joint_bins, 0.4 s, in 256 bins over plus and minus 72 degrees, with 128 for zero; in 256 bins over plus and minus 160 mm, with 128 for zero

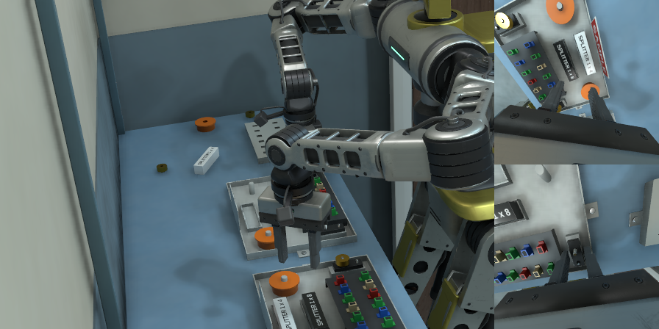R joints 77 55 -103 136 -112 80 84, 277 -176 31, 0 0 -100, 0 -100 0, 28. L joints 106 65 -113 118 -88 79 108, 382 276 112, 0 0 -100, 83 -55 0, 47. Torso joints 440. Base. Camera 579 1427 897, -10 -88 -46, -98 16 -10

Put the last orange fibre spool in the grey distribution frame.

134 144 132 125 138 127 101 158 128 127 128 128 128 128 129 109 128 128 128 128
